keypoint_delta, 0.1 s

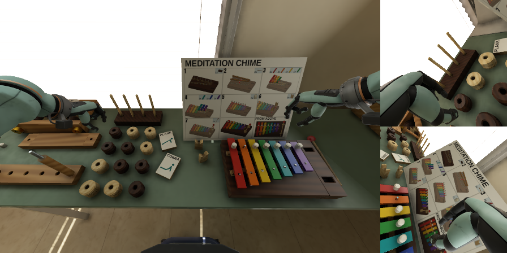R 303 282 265, 0 100 0, -57 0 82, 13, tips 13 21 105, 13 57 106, 5 37 62. L -312 343 300, 0 100 0, -26 0 -97, 16, tips 13 -19 105, 13 -60 105, 5 -37 62. Base. Head 0 34. Camera 1234, 0 77 64, 100 0 0

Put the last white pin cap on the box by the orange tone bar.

R504501501501501495496500503t500500500i500500500m500500500 L503499501500501499500501499t500500500i500500500m500500500 B497512499 E500500
